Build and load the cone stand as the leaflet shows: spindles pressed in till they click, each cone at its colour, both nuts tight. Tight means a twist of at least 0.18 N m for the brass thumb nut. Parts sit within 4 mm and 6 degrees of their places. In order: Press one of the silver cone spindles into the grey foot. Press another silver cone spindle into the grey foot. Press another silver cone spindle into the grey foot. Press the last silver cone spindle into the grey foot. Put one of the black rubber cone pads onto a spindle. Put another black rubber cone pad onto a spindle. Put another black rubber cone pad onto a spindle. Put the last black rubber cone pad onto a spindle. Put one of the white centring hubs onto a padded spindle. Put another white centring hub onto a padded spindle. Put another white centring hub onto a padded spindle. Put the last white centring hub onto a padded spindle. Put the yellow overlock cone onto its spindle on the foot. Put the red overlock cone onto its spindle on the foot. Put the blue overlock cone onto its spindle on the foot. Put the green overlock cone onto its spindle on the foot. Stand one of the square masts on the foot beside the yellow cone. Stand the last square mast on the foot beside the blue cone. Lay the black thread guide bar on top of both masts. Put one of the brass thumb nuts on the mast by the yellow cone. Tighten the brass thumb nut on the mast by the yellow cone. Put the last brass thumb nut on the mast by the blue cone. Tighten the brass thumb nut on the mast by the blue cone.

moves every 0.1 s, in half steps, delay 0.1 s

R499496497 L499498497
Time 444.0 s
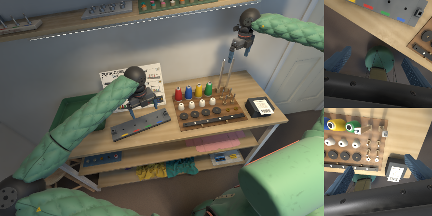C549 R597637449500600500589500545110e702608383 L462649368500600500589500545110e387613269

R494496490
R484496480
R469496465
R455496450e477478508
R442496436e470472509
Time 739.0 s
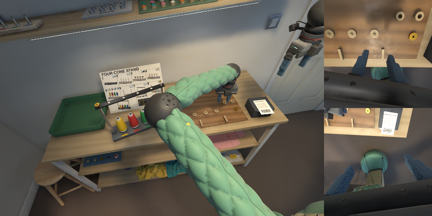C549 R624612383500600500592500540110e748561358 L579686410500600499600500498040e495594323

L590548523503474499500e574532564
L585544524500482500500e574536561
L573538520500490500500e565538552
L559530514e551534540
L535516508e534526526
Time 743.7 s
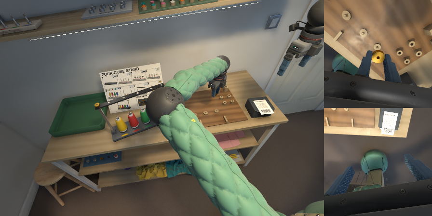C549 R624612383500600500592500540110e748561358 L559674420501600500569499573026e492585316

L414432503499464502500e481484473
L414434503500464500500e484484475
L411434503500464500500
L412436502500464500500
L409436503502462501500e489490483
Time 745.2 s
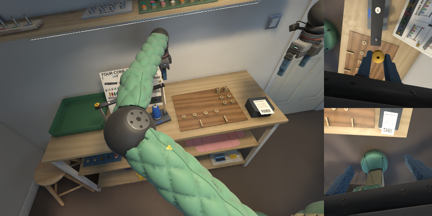C549 R624612382500600500592500540110e748561357 L485636416500600500473500596025e472576289

L466518474500484500500e487518495
L479512484500490500500
L490506490500494500500
L495502493500496500500
L497500494
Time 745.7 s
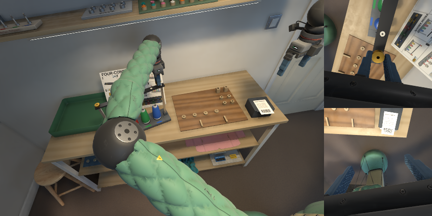C549 R624612383500600500592500540110e748561357 L479640412500600500464500593025e469577285

hold
hold
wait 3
L503498499
hold
hold
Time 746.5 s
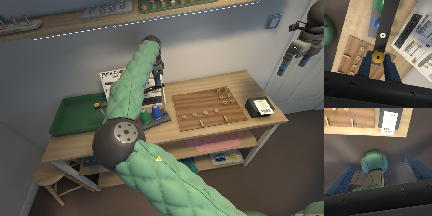C549 R624612383500600500592500540110e748561357 L479640412500600500464500593025e469578285

L500496496
hold
L502496496
L508498502
L515498506
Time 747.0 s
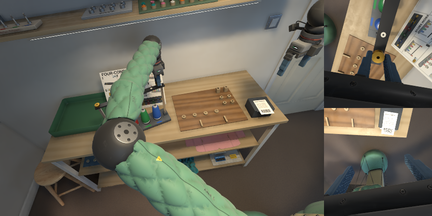C549 R624612382500600500592500540110e748561357 L480640412500600500464500593025e469578285

L519500506
L519500506
L512502502
L505504498
L499506497
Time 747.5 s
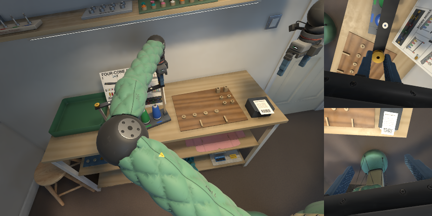C549 R624612383500600500592500540110e748561357 L483641414500600500464500593025e470578287

L499504497
L499502497
hold
hold
L499498497500548500500e502518517
L499498497500596500500
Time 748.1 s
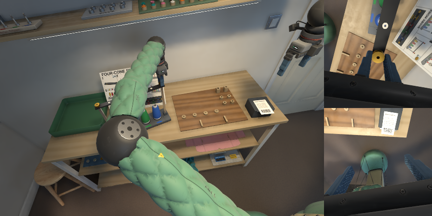C549 R624612382500600500592500540110e748561357 L483642414500600500468500595025e470578287

L499500497500610500500e490536518
L500500496500608500500
L500500496500610500500e493534517
L499500497501610498500
L501500498500612500500e496532516
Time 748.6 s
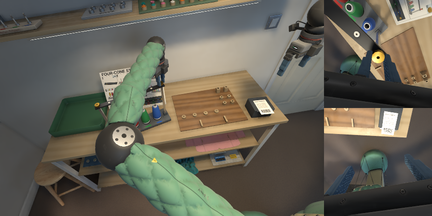C549 R624612382500600500592500540110e748561358 L483642414500600500574500567025e465587287

L501500498500612500500
L501500498500608500500e498530517
L499500497501608498500
L500500496501608498500e498528517
L502500496500604500500
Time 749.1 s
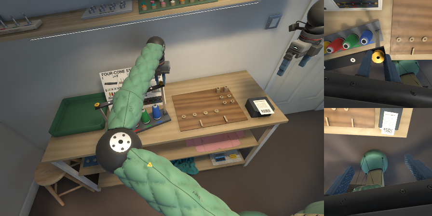C549 R624612383500600500592500540110e748561358 L483642414500600500595500469025e463592288

L502500496500606500500e501526519
L501500498500608500500
L501500498500606500500e503522520
L501500498500604500500
L502500496500604500500e502524517
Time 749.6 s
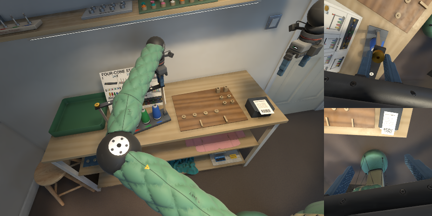C549 R624612383500600500592500540110e748561358 L483642414500600500523500403025e461597288

L502500496500604500500
L502500496500608500500e502524517
L502500496500606500500
L502500496500608500500e504520518
L501500498500606500500
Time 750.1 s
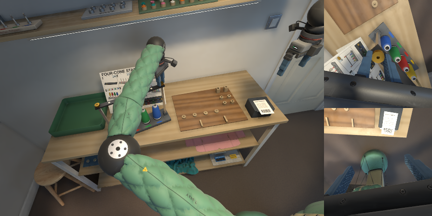C549 R624612383500600500592500540110e748561357 L483642414500600500429500429025e460601289

L499500497500606500500e504522518
L499500497500590500510
L500500496500552500509
hold
hold
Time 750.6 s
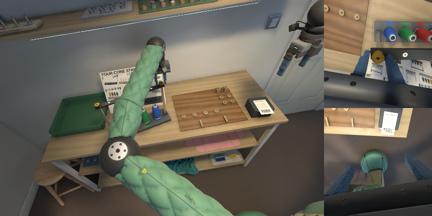C549 R624612383500600500592500540110e748561357 L483643414500600500401500485034e460604289

L501496498500486500500
L501496498500446500500e511492513
L499496497500410500500
L500494496500396500500e509494512
L502498496500392500500
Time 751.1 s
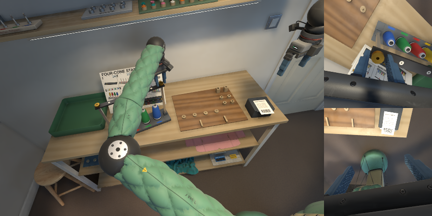C549 R624612382500600500592500540110e748561357 L483643414500600500426500433034e460601289

L501496498500394500500e511494513
L499498497500396500500e512490511
L499496497500394500500
L501496498500394500500e511494513
L501498498500394500500e513488514
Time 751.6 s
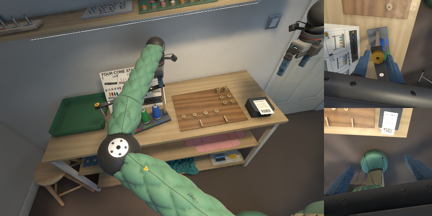C549 R624612383500600500592500540110e748561357 L483643414500600500518500402034e461598288

L501496498500394500500
L502496496500394500500e513490514
L502496496500394500500
L499496497500394500500e514488512
L499496497500396500500
